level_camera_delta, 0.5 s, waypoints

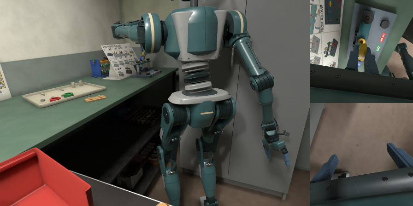R 662 687 856, 26 94 -23, 23 -29 -93, 110. L -90 109 1453, -1 100 1, 92 1 -40, 13. Base. Camera 1181, -2 34 94, 100 5 0

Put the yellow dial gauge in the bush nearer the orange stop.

R500500500 L500513500500500500494 B500500500
